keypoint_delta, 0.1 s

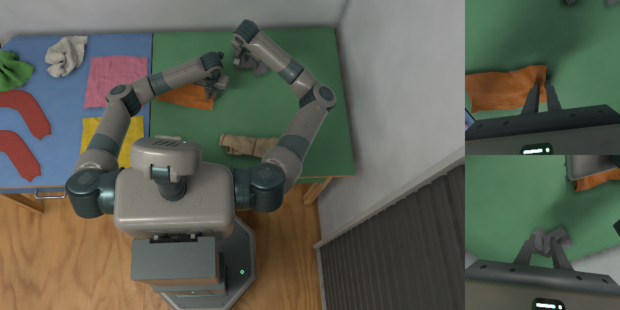R 86 1415 906, 12 98 17, -81 0 58, 40. L -78 1524 807, -4 100 1, 97 4 -23, 16. Base. Camera 2357, 1 94 34, 100 -1 0

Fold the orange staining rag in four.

R500500500 L497504501493500500502500498 B500500500
